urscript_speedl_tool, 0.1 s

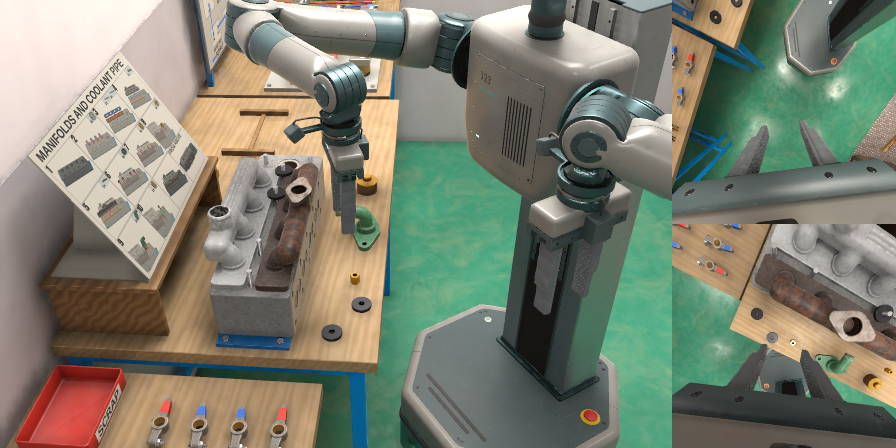R -20 767 1047, -1 100 1, -22 -1 98, 62. L 286 681 725, 0 100 0, 88 0 47, 58. Base. Camera 970, -3 60 80, 100 4 0

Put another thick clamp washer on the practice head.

speedl(in_tool([-0.026, -0.050, 0.264, -0.01, -0.02, -0.21]), a=5) # right
rq_move(132) # right
speedl(in_tool([0.000, 0.000, 0.000, 0.00, 0.00, 0.00]), a=5) # left
rq_move(140) # left
set_base([0.000, 0.000, 0.00])
